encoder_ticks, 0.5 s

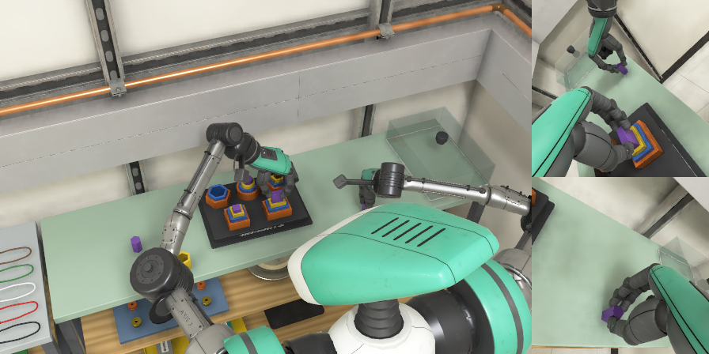R joints 97 66 -77 129 53 -91 82, 513 -226 857, 0 0 -100, 93 -37 0, 12, tips 15 33 125, 24 59 126, 6 61 125, -10 40 66, -21 39 59. L joints 99 20 -65 70 106 -83 -52, 579 -17 913, 1 -4 -100, 18 98 -4, 18, tips 15 -30 124, 24 -59 125, 5 -66 126, -10 -43 56, -22 -42 51. Torso joints 131. Base. Camera -303 346 1975, 64 -24 -73, -36 -93 0
3151,2802,1174,3518,2653,1010,2979,12,15,33,125,24,59,126,6,61,125,-10,40,66,-21,39,59,3170,2279,1308,2848,3252,1100,1461,18,15,-30,124,24,-59,125,5,-66,126,-10,-43,56,-22,-42,51,131,0,0,2048

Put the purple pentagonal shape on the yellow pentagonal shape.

3151,2802,1174,3517,2652,1010,2979,0,17,50,120,23,53,122,5,51,122,-10,40,61,-20,40,55,3150,2285,1305,2858,3241,1113,1454,2,13,-42,121,23,-59,124,5,-54,121,-10,-42,56,-21,-41,51,131,0,0,2048
